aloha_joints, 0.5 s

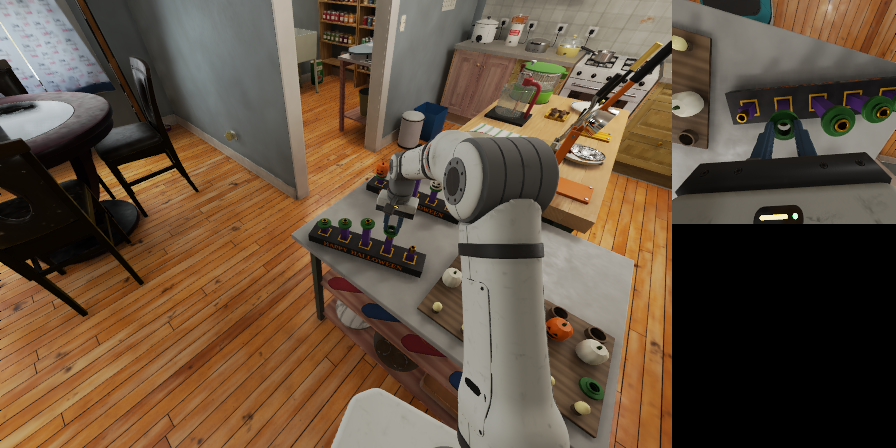R joints -29 40 85 0 54 25, 593 300 152, 0 1 -100, -7 100 1, 27. Torso joints 551. Base. Camera -4 188 745, 63 33 -71, 46 -89 0
[-0.511, 0.704, 1.491, 0.005, 0.942, 0.438, 0.25, 0.551, 0.000, 0.000, 0.000]

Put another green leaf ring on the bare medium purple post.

[-0.511, 0.744, 1.510, 0.005, 0.884, 0.438, 0.00, 0.551, 0.000, 0.000, 0.000]
